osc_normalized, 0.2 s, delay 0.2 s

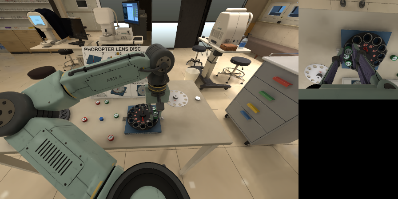R 519 -38 77, 0 0 -100, -5 100 0, 22. Base. Camera 238 -2 434, 72 -2 -69, -3 -100 0

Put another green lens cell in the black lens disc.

[0.004, 0.000, -0.018, 0.000, 0.000, 0.000, 0.80, 0.000, 0.000, 0.000]
